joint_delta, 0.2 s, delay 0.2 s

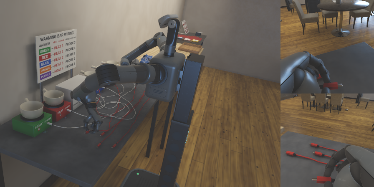R joints 85 84 -120 97 -86 89 39, 363 -455 63, 7 -51 -86, -99 6 -12, 0, tips 16 34 107, 25 55 109, 6 45 65, -13 42 58. L joints 77 87 -109 110 -93 92 47, 327 410 64, 13 50 -86, 99 -5 12, 0, tips 16 -34 107, 25 -56 109, 6 -45 65, -13 -42 58. Torso joints 700. Base. Camera -207 1378 827, 25 -88 -41, -93 -33 13

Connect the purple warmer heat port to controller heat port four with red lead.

R526517498518420503386500t503511495i499489493m500500499r500501499 L566406520560514549521500t504489495i499511493m500500498r500499499 T499 B500500500
